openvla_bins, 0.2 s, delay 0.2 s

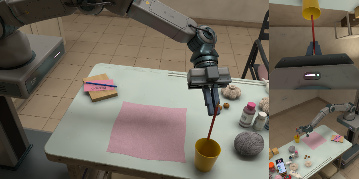R 215 58 680, 6 94 -35, 100 -5 3, 6. Camera 673, 0 -79 -61

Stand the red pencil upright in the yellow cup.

128 128 128 128 128 128 0
